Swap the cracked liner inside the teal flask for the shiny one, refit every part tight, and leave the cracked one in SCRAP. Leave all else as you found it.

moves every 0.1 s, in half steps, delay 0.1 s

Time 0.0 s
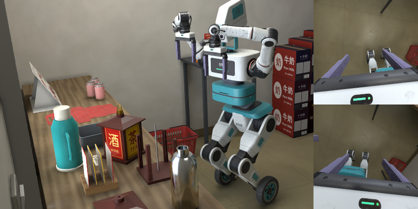C518 R535625859500600500438500578128e532577932 L571639796500600500438500578128e644586786

hold
R500496500 L500496500
R500488500e500490500 L500488500e500490500
R500478500e500476500 L500478500e500476500
R500468500e499466502 L500468500e500466500
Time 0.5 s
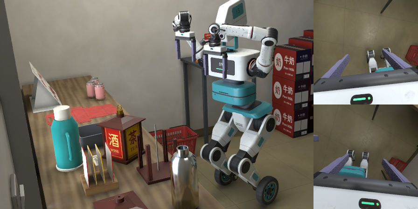C518 R535623859500600500438500578128e532576932 L571637796500600500438500578128e644585786

R500460500e500460500 L500460500e500460500
R500452500e501458498 L500452500e499456502
R500450500e501458498 L500448500e499456502
R500454500e501458498 L500454500e500458500
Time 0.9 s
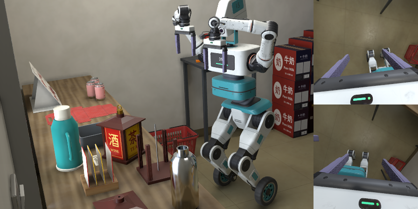C518 R535614859500600500438500578128e533568931 L571627796500600500438500578128e644576786

R500458500e500458500 L500460500e500458500
R500460500e500458500 L500460500e500458500
R500458500e500458500 L499458502e500458500
R500458500e500458500 L499458502e500458500
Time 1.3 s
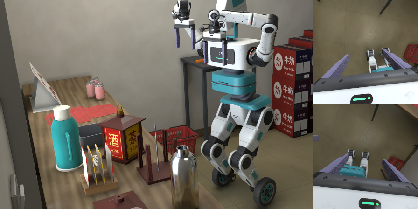C518 R535604859500600500438500578128e533559931 L571618796500600500438500578128e644567786

R500460500e500458500 L500460500e500460500
R500460500e500460500 L500460500e500460500
R500462500e500460500 L500462500e500460500
R500460500e500460500 L500460500e500460500
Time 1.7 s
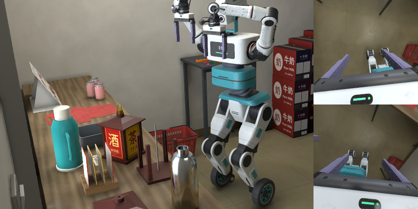C518 R535595859500600500438500578128e533549931 L571609796500600500438500578128e644558786

R500460500e500460500 L500458500e500460500
R500460500e500460500 L500460500e500460500
R500462500e500460500 L500462500e500460500
R500460500e500460500 L500460500e500460500
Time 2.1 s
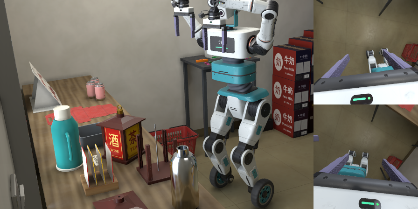C518 R535586859500600500438500578128e533541931 L571600796500600500438500578128e644549786

R500460500e500460500 L500460500e501460498
R500460500e500458500 L500460500e501460498
R500462500e499458502 L500462500e501458498
R500466500e497458503 L500468500e501458498
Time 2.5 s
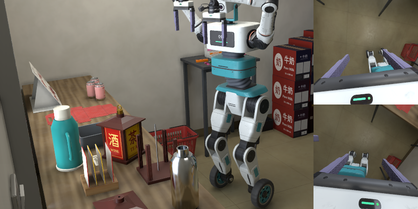C518 R535578859500600500438500578128e533532931 L571591796500600500438500578128e644541786

R500476500e497466503 L500476500e501468498
R500488500e499482502 L500488500e501484498
hold
hold
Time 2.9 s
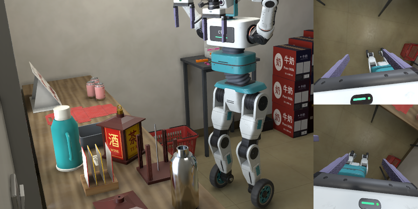C518 R535574859500600500438500578128e532525932 L571587796500600500438500578128e644534785

hold
R500498500
hold
L490506494499504502500
L468518483498510504500
L445534471497518507500
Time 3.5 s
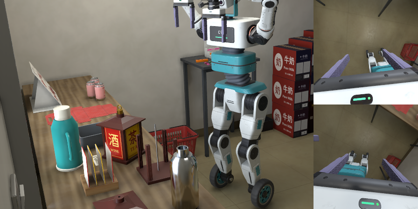C518 R535573859500600500438500578128e532525932 L571588796500600500439500579128e644534785

L427546461496526509500e458522487
L419552456495528511500e453524487
L417554455495528511500e451530487
L416554457495530513500e450534486
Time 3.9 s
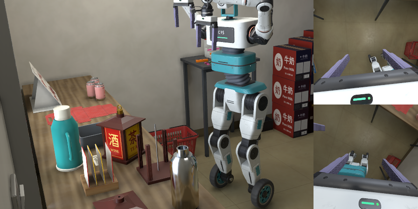C518 R535573859500600500438500578128e532525932 L556597788494600498453499588128e635539782

L414552456495530513500e451536488
L414552456495530513500e447538491
L417552455495528513500e447542493
L425548461495526511500e452540495
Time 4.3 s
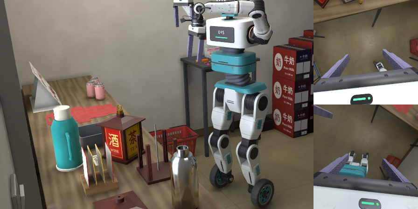C518 R535573859500600500438500578128e532525932 L538608778485599498474499597128e623547780

L439538469496520509500
L461524480497514507500
L482510491
hold
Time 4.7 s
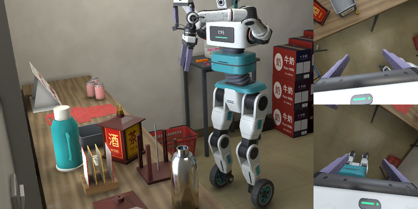C518 R535573859500600500438500578128e532525932 L525617772479598498490499599128e615554779

hold
hold
hold
hold
B505500504
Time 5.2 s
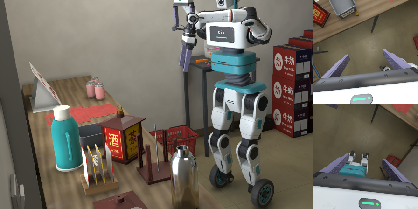C518 R535573859500600500438500578128e532525932 L525617771478598498490500600128e614555779

B514500510
B524500517
B533501524
L500502496 B541501530
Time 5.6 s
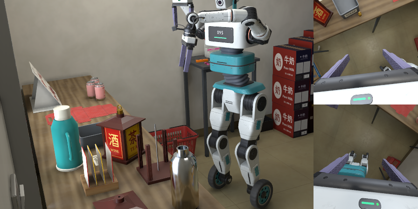C518 R532573854500600500436500576128e527525926 L524617766478598497487500599128e613555776

B549502535
B556502540
B561502545
R500502496 B564503548
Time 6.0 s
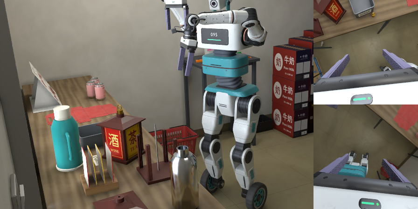C518 R522573831500600500428500569128e509525902 L523617742478598495477500597128e611555762

B567503549
B569503550
B568503550
B566503549
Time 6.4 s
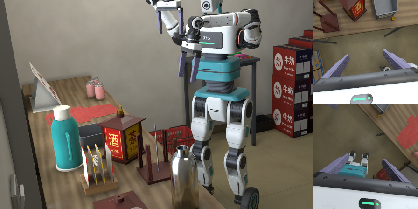C518 R511573797500600500419500558128e488525865 L525617709479598492463500593128e609555742

R502498501 B564503546
B560503543
B554502539
B546502535
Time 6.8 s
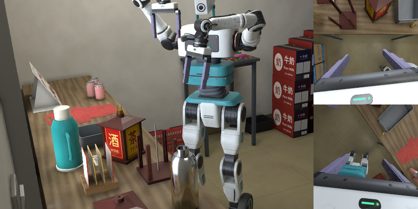C518 R505573762500600500411500546128e472525828 L531617678481598489450500587128e610555722

B539501529
B530501522
B521500516
R498500504 L498498504 B512500509
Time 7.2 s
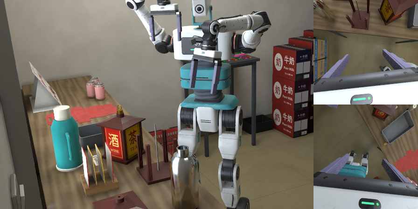C518 R504573741500600500407500538128e466525803 L538617659482598488443500582128e612555710

B506500501
B507500490
B516499478
R496500498 L495502496 B526499466
